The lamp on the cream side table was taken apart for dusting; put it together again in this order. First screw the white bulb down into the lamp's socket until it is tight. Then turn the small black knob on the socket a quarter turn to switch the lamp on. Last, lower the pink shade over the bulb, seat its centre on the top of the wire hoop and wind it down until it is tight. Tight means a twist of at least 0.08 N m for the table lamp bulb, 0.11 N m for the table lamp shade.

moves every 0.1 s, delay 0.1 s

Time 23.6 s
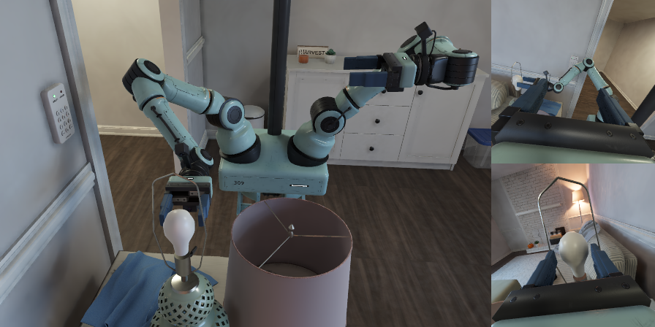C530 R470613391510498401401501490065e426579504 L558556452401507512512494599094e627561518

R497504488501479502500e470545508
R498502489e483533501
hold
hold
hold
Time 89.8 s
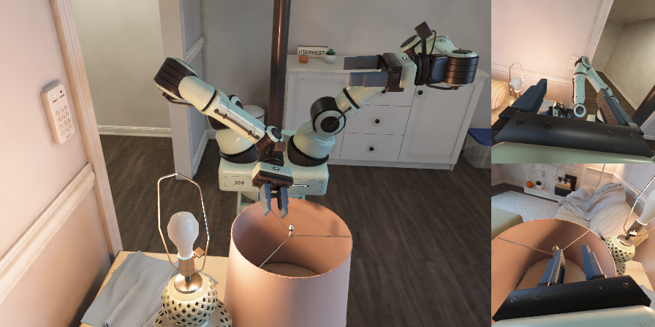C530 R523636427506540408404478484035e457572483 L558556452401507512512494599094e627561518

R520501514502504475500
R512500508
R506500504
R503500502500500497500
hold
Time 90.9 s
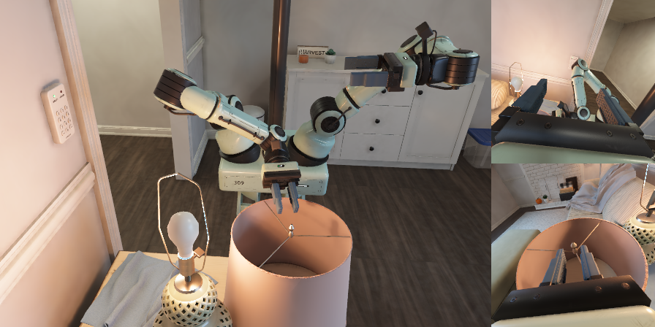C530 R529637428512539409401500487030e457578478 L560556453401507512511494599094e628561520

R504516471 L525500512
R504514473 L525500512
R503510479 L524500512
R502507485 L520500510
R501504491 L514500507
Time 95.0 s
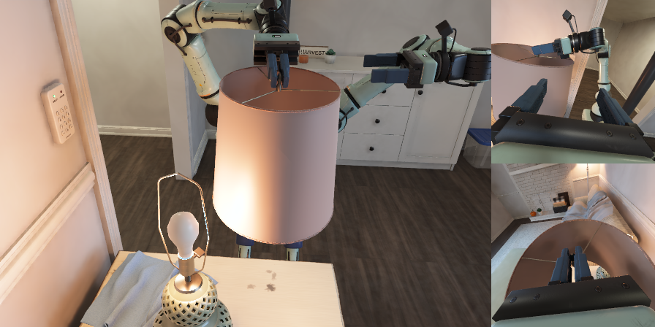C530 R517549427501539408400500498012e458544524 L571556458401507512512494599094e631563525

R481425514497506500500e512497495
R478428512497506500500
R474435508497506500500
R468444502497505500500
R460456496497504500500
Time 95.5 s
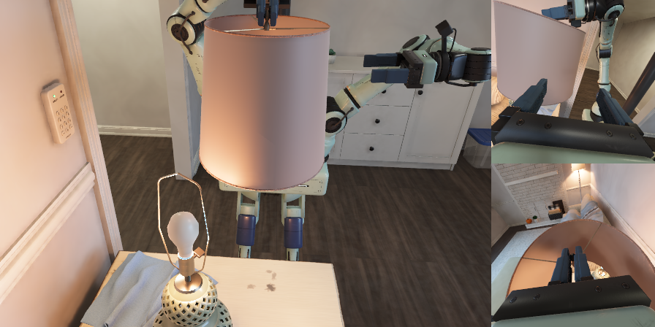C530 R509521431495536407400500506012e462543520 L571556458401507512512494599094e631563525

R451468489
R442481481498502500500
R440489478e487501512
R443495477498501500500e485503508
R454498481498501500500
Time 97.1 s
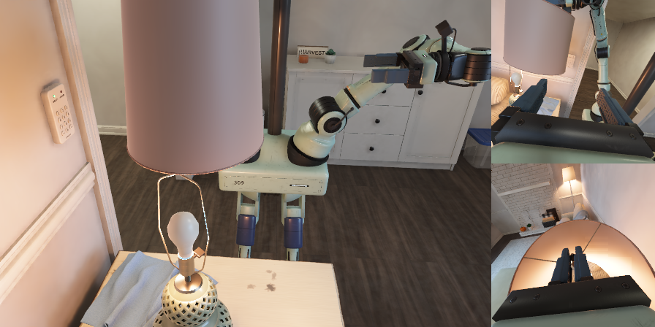C530 R478512421491532406400500509012e455546523 L572556458401507512512494599094e631563525

R497544475501494500500
R496551467501490500500
R495554459502486500500
R495554453502482500500
R495553451503480500500
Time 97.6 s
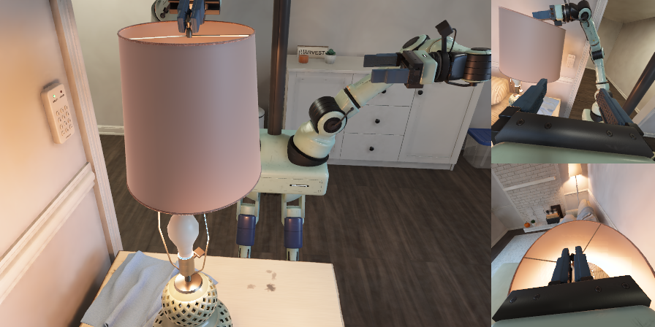C530 R476530410501534406400500499011e441556515 L572556458401507512512494599094e631563525

R497551452503478500500
R497548457503476500500
R498546463502474501500
R499543469501473501500
R499541475501473501500
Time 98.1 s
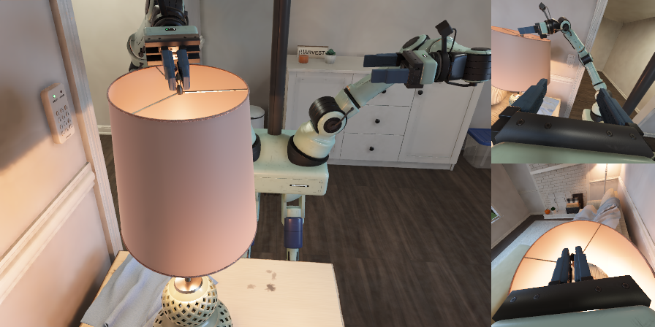C530 R474549393529537412405500468011e434573499 L572556458401507512512494599094e631563525

R500539479501474500500
R500537483501476500500
R501536487500480500500
R501534491500485500500
R501530495500491500500
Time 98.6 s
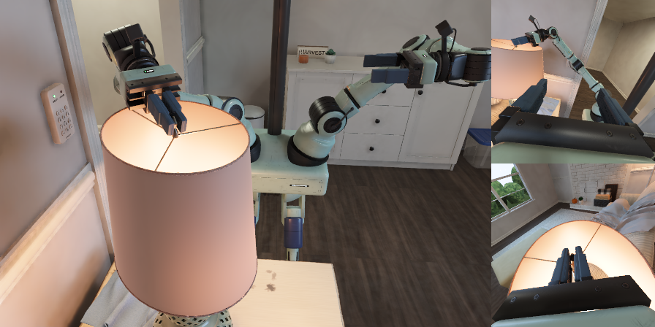C530 R474564385556539426420500440011e434587488 L572556458401507512512494599094e631563525

R500525497500495500500
R500519499
R500513500
R500508500
hold
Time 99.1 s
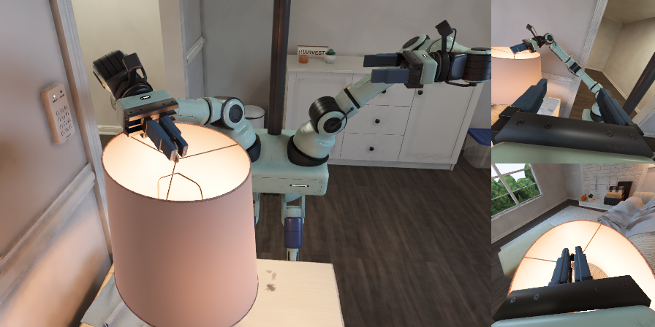C530 R474573384560539430424500435011e432593487 L572556458401507512512494599094e631563525

hold
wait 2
R500500501
R500502501
R500504501
R500506501
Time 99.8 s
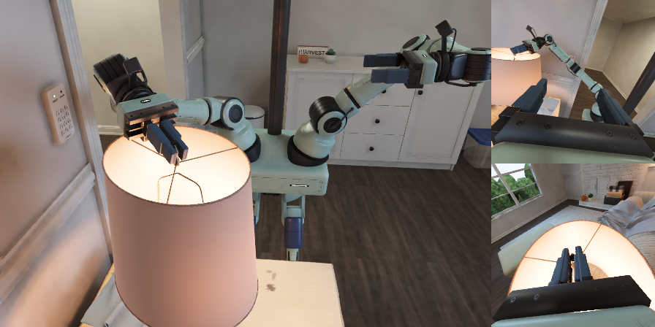C530 R474574384560539430424500435011e432593487 L572556458401507512512494599094e631563525

R500507501
R500507501
R500507500
R500506500
R500505500
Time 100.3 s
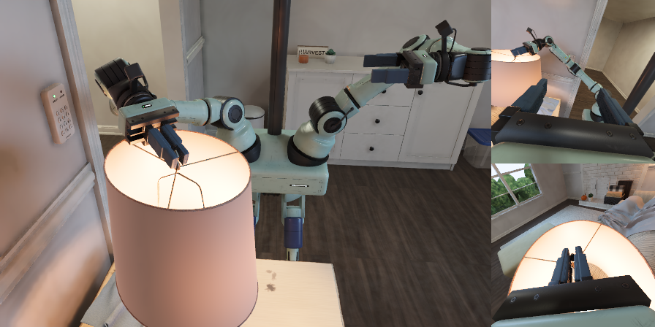C530 R474576385560539430424500435011e430595488 L572556458401507512512494599094e631563525

R499504500
R500500500
hold
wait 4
R498500499500508500500
R497500498501518500500
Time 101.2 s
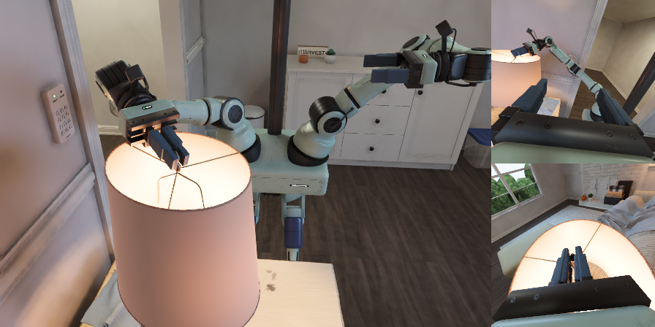C530 R474577385560538430424500435011e430595488 L572556458401507512512494599094e631563525

R496499498500529500500
R496500498500536500500
R497500499500540500500
R497501499500542500500e520438525
R496501500500545500500
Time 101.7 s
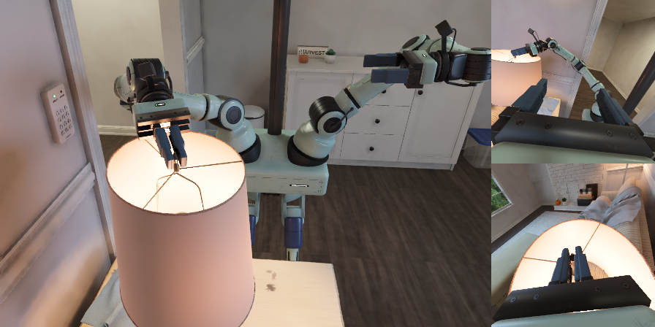C530 R473577384527539412404500470012e429579500 L571556458401507512512494599094e631563525

R495501500500549500500e544456495
R493501499499552500500e552472478
R493500500499553499500e557488463
R494500501499551499500
R495500502499548499500
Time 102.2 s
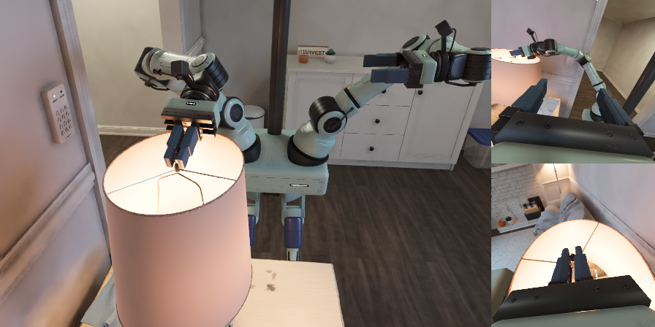C530 R471577384475539412404499527012e443567496 L572556459401507512512494599094e631563525

R497500503499543500500
R499500504500537500500
R501500504500527500500
R501500503500516500500
hold
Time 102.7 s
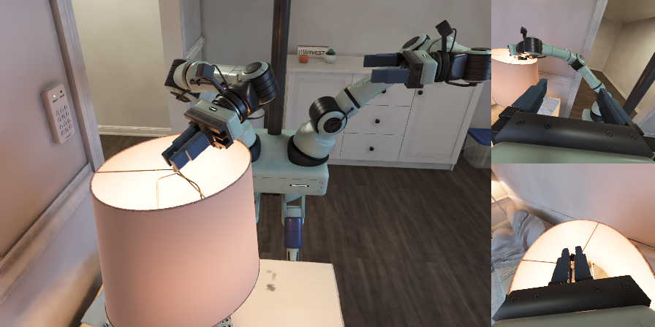C530 R469577385430539440435500576012e468572478 L572556458401507512512494599094e631563525

hold
hold
hold
R501499500500499500511
R501498500500496500500
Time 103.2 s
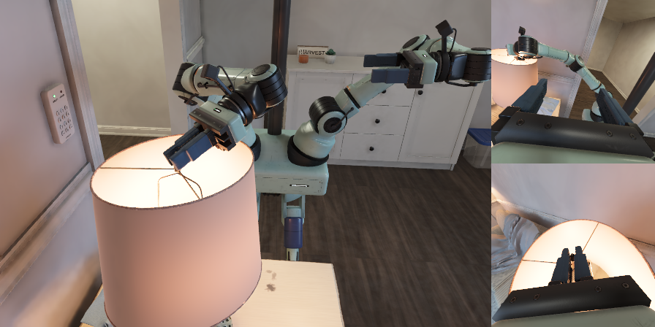C530 R469576385428539442437500578023e469572478 L572556458401507512512494599094e631563525

R501499499500487500500
R501499498500474500500
R501500497500459500500e434484542
R504501498501447500500
R507501499501441500500
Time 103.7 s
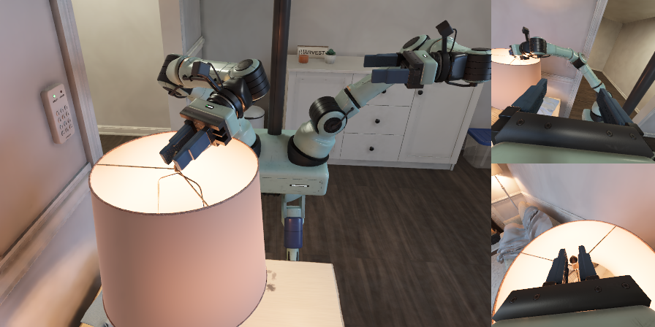C530 R469576384447539425419500558022e459569484 L572556458401507512512494599094e631563525

R509501501501440500500
R510499502500443499500e446512539
R508497502498447499500e453530519
R505494502497452499500e460548498
R502495502497454498500
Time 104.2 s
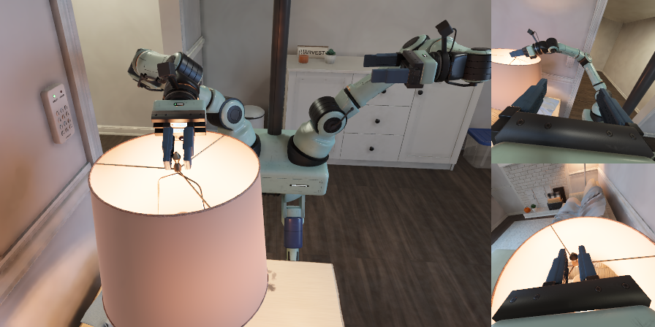C530 R473577384517541410402500481022e432573502 L572556458401507512512494599094e631563525

R501497501498456499500
R501501501499461499500
R503503501499473499500
hold
hold
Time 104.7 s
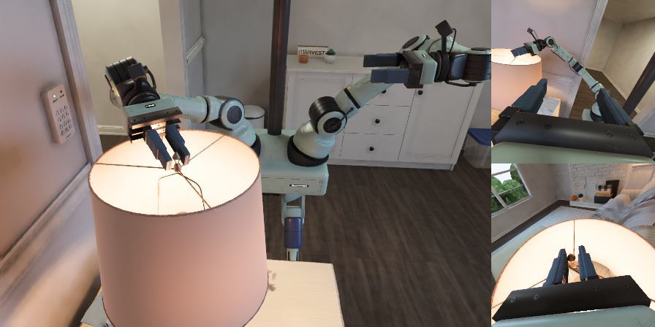C530 R473577384555539426420500440022e429591492 L571556458401507512512494599094e631563525

hold
R500500500
hold
R500500500500504500488
R500500499500513500500
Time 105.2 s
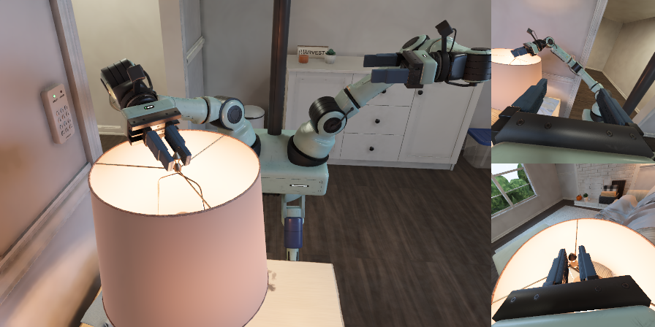C530 R474577384556539427420500440014e429592491 L572556458401507512512494599094e631563525

R500501499500524500500
R499501498500533500500
R499502499500538500500
R498503499500540500500
R497503500500541500500
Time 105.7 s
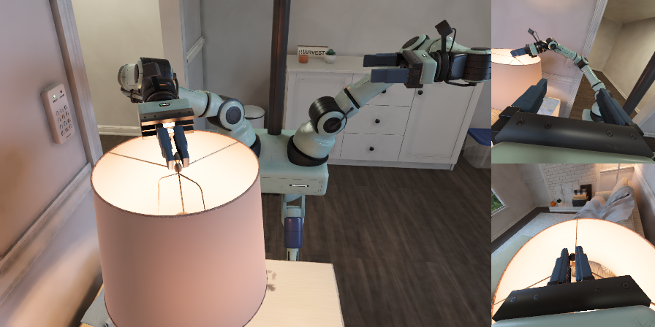C530 R473577384522539411403500476014e431573502 L571556458401507512512494599094e631563525

R496504500500543500500e549450504
R493503500500548500500
R492503500500552499500
R494502501500554499500
R497502502500551499500
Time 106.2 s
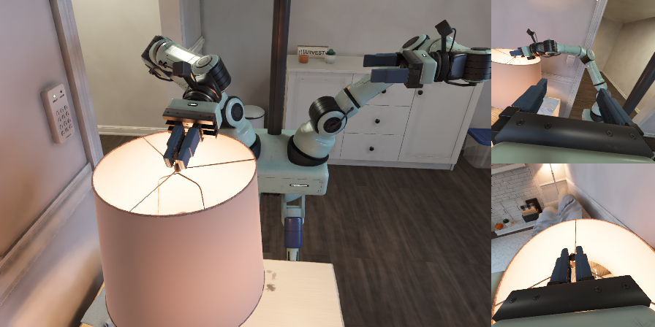C530 R471577384466539414407500537014e450562496 L572556458401507512512494599094e631563525

R498502503500545500500
R500502503500536500500
R501502503500523500500
hold
hold
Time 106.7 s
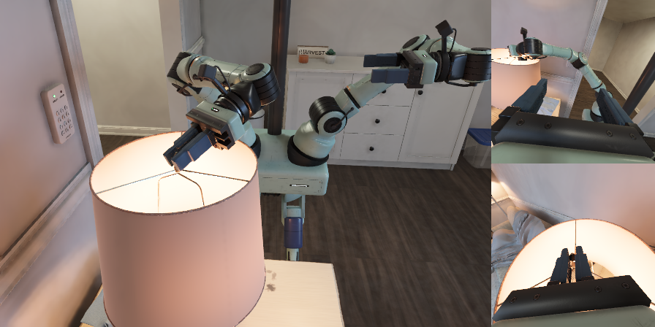C530 R470577385432538437432501574013e467568482 L572556458401507512512494599094e631563525

hold
R502502500501500500500
hold
hold
R502500500501499500509
R502498500501497500500
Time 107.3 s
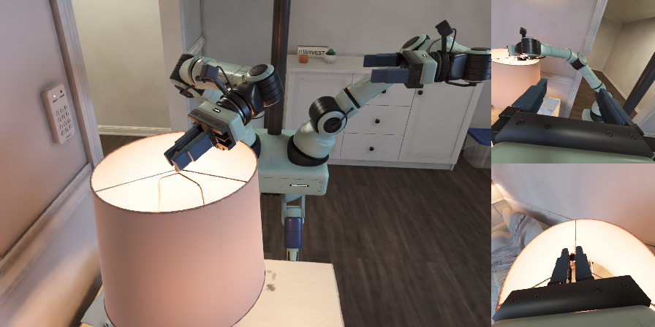C530 R470577385431538438433500574018e468568481 L571556458401507512512494599094e631563525

R502497499501487500500
R501497498500475500500
R501498497500460500500e443480545
R503500498500450499500
R506500500501446499500
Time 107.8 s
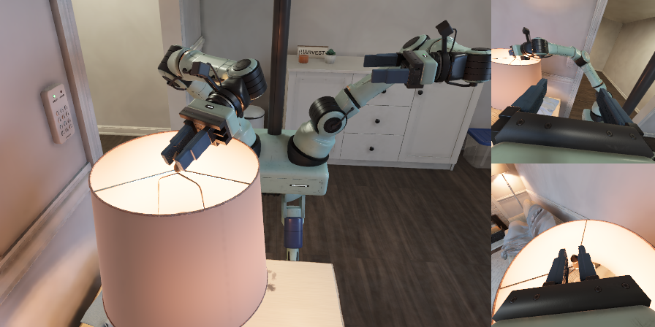C530 R470576384456539419412500548022e454563492 L572556458401507512512494599094e631563525

R509500502501447500500
R510499502500449500500e454508534
R508498502499452500500e451531513
R504496501498455499500e449554494
R502495501498456498500
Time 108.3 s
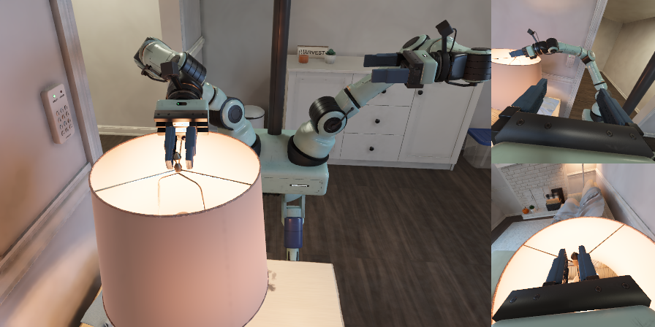C530 R474577384515541410401499484023e436567504 L572556458401507512512494599094e631563525

R501497501498457498500
R502500502498459499500
R502503502498469499500
hold
hold
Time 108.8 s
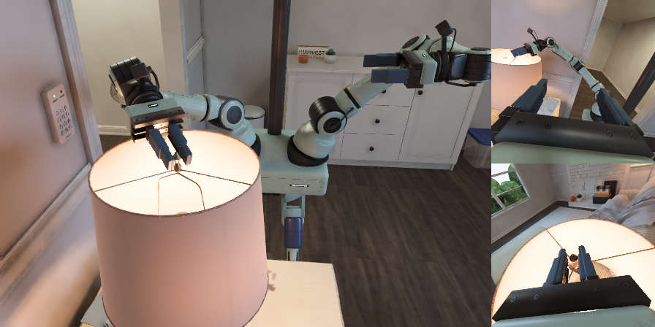C530 R474577385555539426419500441022e428589493 L571556458401507512512494599094e631563525

hold
hold
hold
R498501498500510500488
R497501498500520501500
R497501498500530501500
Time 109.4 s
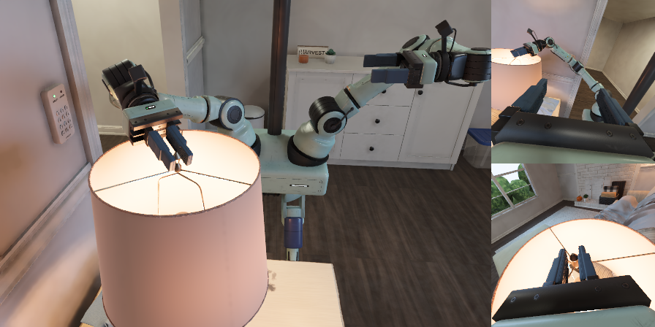C530 R474577384553539425418500442014e428588495 L571556458401507512512494599094e631563525

R498502499500536501500
R498503499500538500500
R498503500500539499500
R496503500501539499500e546450510
R494503500501544499500e544471490
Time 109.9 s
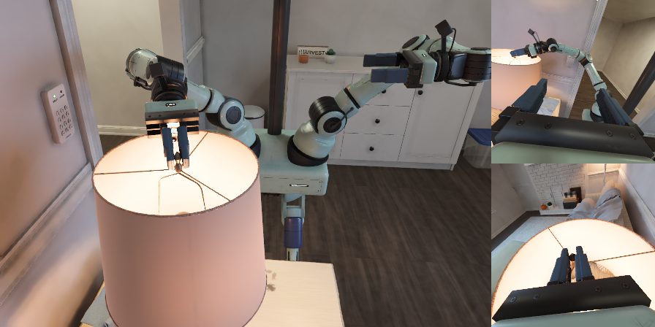C530 R473577384517539409402499481014e435567505 L571556458401507512512494599094e631563525

R493503500500550499500e544491469
R494502500499553499500e548506453
R496502501499553500500e554516444
R497502502500549500500
R498502503500542500500
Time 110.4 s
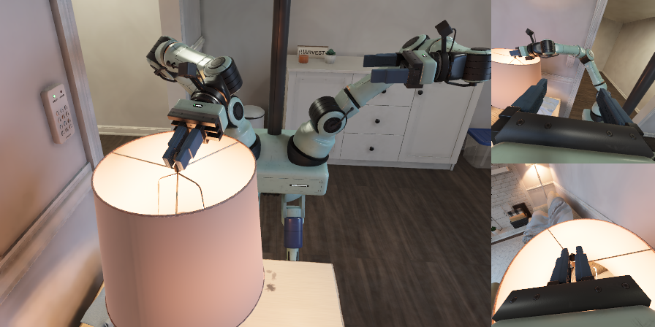C530 R470577384461539416409500542014e452561495 L572556458401507512512494599094e631563525

R500502503500531500500
hold
hold
R502502501
hold
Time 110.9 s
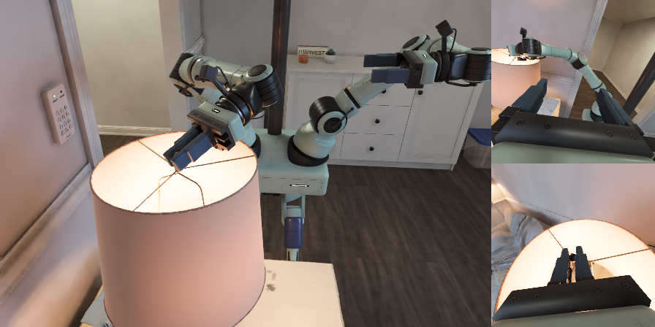C530 R469577385431538438433501574013e468568482 L572556458401507512512494599094e631563525

hold
R502499500501499500509
R502497500501497500500
R502497499501487500500
R501497498500475499500
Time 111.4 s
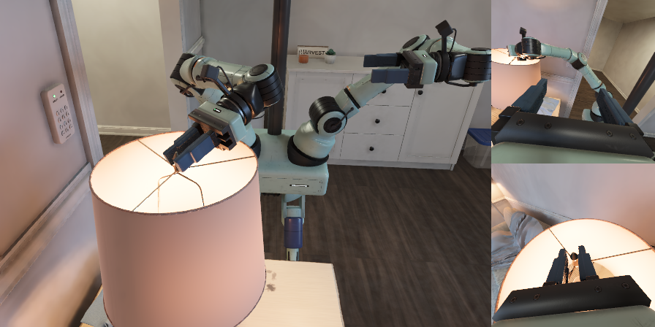C530 R470577385433538436431500572022e467567482 L572556458401507512512494599094e631563525

R501499497500460499500
R503500498501450500500
R506501500501446500500e444482558
R509501502501447500500e452492549
R509500502500450500500e456506534
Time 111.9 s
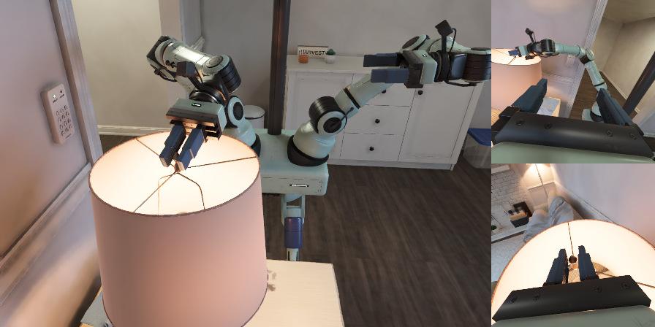C530 R471577383480540411402500521022e447560501 L572556458401507512512494599094e631563525

R508498501499454499500e453527515
R505495501498456499500e450548496
R502494501498458499500e453566480
R501496501498458499500e465574468
R501499502498459499500
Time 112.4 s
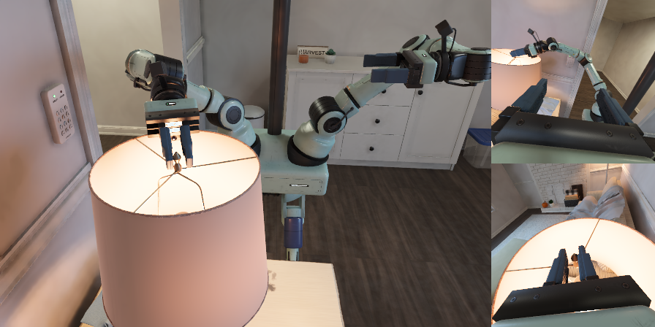C530 R474576384533540414407500464022e430576501 L571556458401507512512494599094e631563525

R501503502499467499500
R502503502499479499500
R502502501
hold
hold
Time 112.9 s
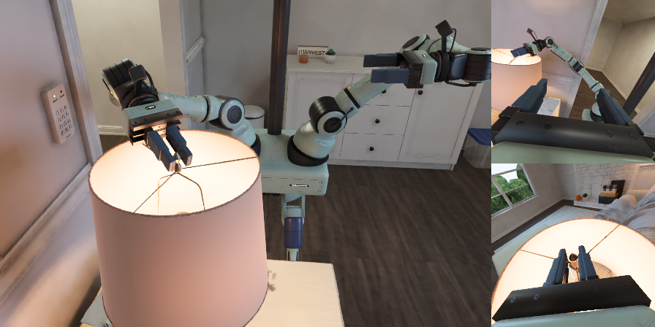C530 R474577385556539427421500439022e429589492 L572556458401507512512494599094e631563525

hold
R499501499500510500488
R498501499500520500500
R498501499500530500500
R498502499500536500500
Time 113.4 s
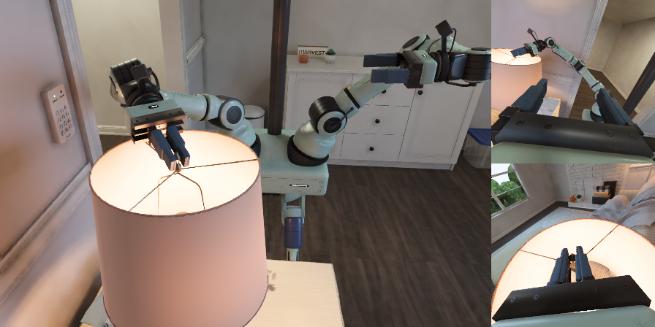C530 R474577384544539419412500453014e428583498 L571556458401507512512494599094e631563525

R498503499500538500500
R497504500500539500500
R496504501500539500500
R494504501501544500500
R492504500501550500500e543493470
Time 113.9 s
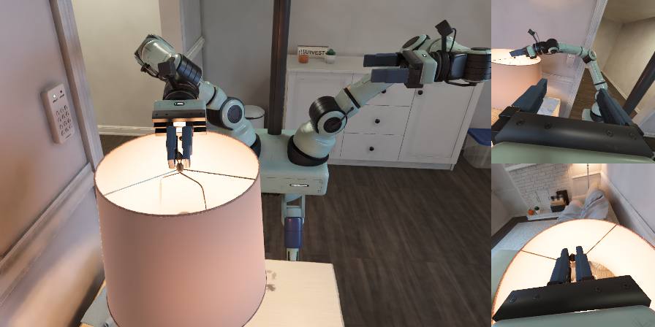C530 R473577384498539408400500502014e443559506 L572556459401507512512494599094e631563525

R493503500500553500500e545509452
R495502501499553500500e550520442
R497502503499549500500
R498502503500542500500
R500502503500531500500
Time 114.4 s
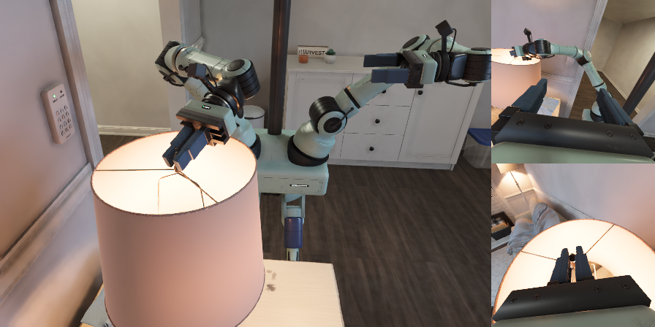C530 R470577384442538428422501563014e461564487 L572556458401507512512494599094e631563525

hold
hold
hold
hold
hold
R502500500501499500510
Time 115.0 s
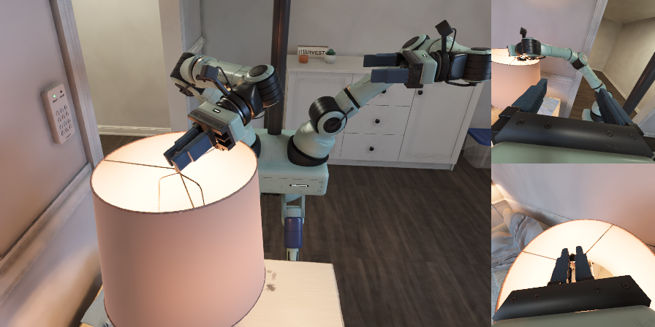C530 R470577385431538438433501574013e468567482 L571556458401507512512494599094e631563525

R502498500501497500509
R502496499501487500500
R501497498501475500500
R501499497501460499500
R504500498501450499500
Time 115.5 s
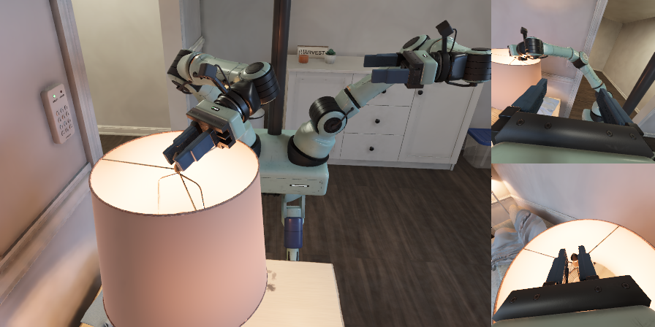C530 R470576384441538429423500564022e460563489 L572556458401507512512494599094e631563525

R506501500500447499500
R509501502500448500500
R509500502500451500500e459502535
R508499501499454500500e453526514
R506496501498456499500e445554493
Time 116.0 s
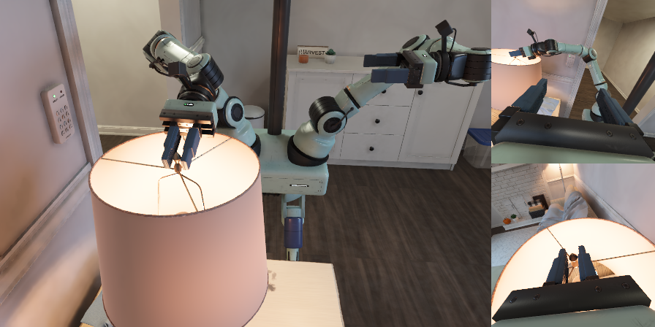C530 R473578384497541409400500503022e442560506 L572556458401507512512494599094e631563525

R502495501498458499500e447573477
R500496502498458499500
R500498502498459499500
R501502502499466499500
hold
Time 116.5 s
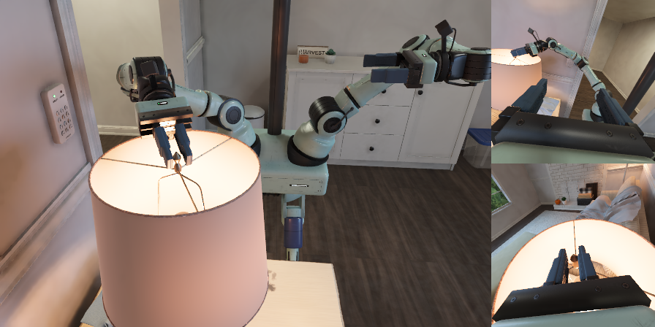C530 R474576384545540420413500451022e428586495 L571556458401507512512494599094e631563525

hold
hold
hold
R500501500500499500500
hold
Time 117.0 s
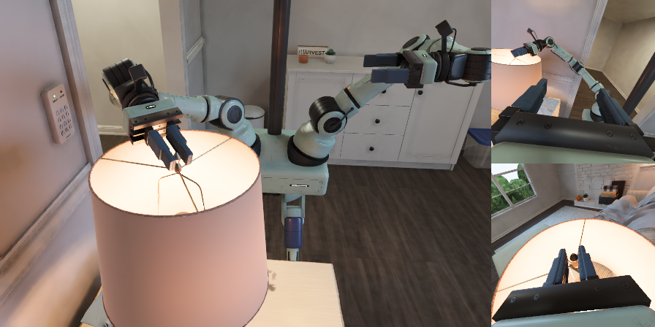C530 R474577385556539427421500439022e429590492 L572556458401507512512494599094e631563525

hold
hold
R499500499500510500488
R498501498500520500500
R497501498500531500500
